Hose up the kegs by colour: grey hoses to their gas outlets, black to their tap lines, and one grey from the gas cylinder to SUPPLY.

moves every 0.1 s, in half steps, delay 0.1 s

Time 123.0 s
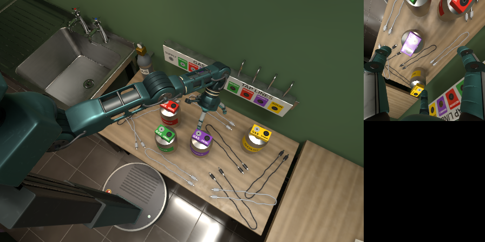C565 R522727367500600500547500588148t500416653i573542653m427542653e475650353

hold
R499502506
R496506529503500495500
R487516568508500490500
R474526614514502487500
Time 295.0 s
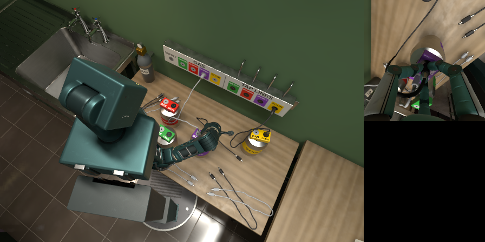C565 R525763350493598518446511417011t500489648i515508649m488507649e466745317

R500530500
R500530500499500504500
hold
hold
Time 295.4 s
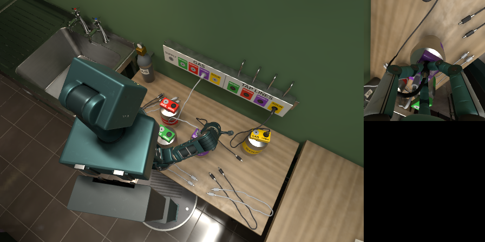C565 R525763350493598517446511417011t500489648i514508649m488507649e466745317

R500520500
R500512498
R500506498
R499500496
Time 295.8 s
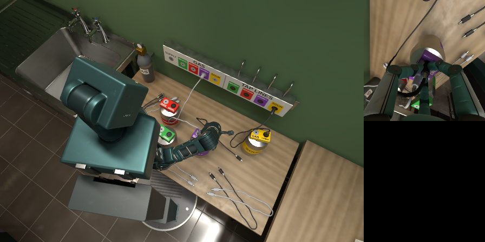C565 R525763350492598517446510417011t500489649i514508649m488507650e466745317

R499494496
R499492496
R499492496
hold
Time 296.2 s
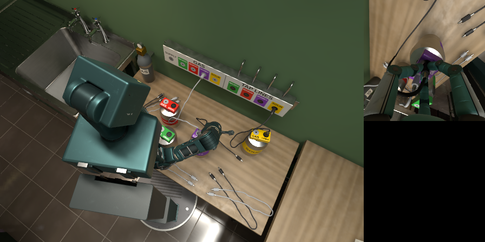C565 R525763350491598516446509417011t500489649i515508650m488507650e467745317

R497492496
hold
hold
hold
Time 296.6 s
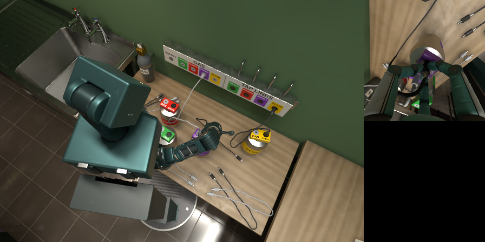C565 R525762350492598517445509417011t500489649i515508650m488507650e467745317

hold
R496498499t500527480i464479468m536479465
R496502499t500510494i486492492m515491491
Rt500499500i500500501m500500501
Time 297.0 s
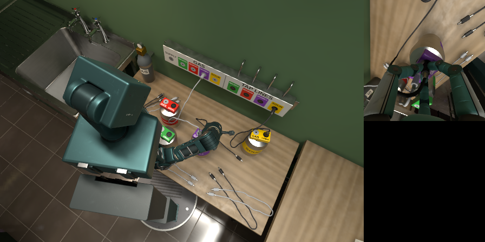C565 R526762350492598517445510417011t500489649i515509650m488507650e467745317

Rt500499500i501500500m499501500
Rt500500499m498501500
R492498500t500500499i500500499
R494486499t500495500i503502500m493504501
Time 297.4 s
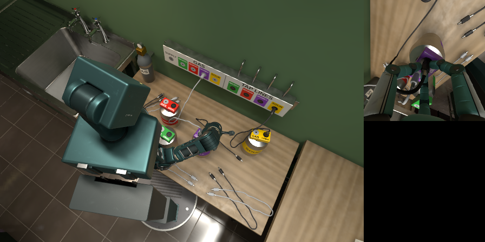C565 R525762350492598517446510417018t500485650i519511651m487508651e467745317

R497472496t500490501i506503500m492505501
R501462496t500489502i507504501m492504501
R503456495t500493502i504502501m495503501
R503454495i500500501
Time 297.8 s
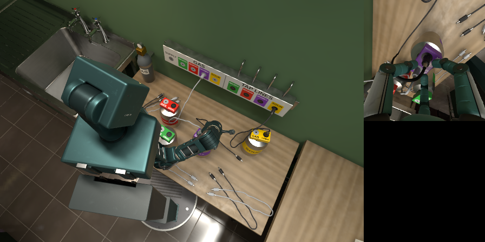C565 R525755349492598517446510417038t500473652i525515652m478513652e471744317

R503454495
R502470498
hold
hold
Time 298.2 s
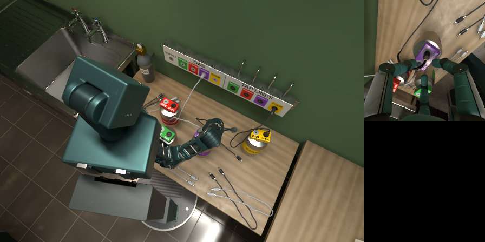C565 R525749348492598517446510417038t500473652i524514652m477513652e477743318

hold
R508488509498492490500t500498500i501501500m497501500
R520478518496482478500
R534476536494470469500
R547484550492460461500
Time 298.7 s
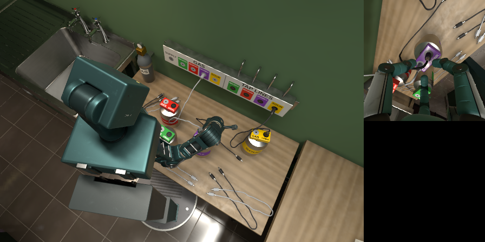C565 R527747350497599515451512413041t500471652i525514652m475514652e479742319

R558500551485452458500
R562512544477450458500
R563514540477454458500
R559510537481460459500
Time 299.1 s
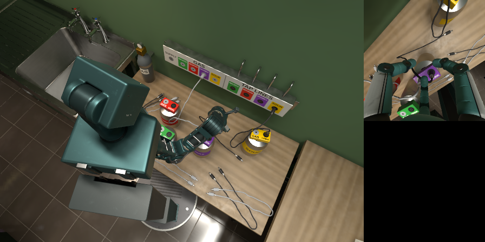C565 R541746360525597506489509401042t500471652i525514652m474515652e482741325

R547504531487470466500
R533502524489478476500
R517500513
R505500505499496496500
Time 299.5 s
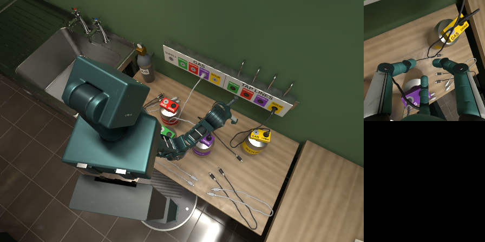C565 R550747366542590504509501400042t500471652i525514652m474515652e483740327

hold
R500500498
hold
hold
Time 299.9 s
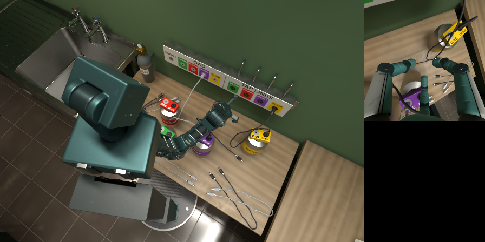C565 R550747367544590505511500401042t500471652i525514652m474515652e483740327

hold
B499500499
B494500491
B486500478
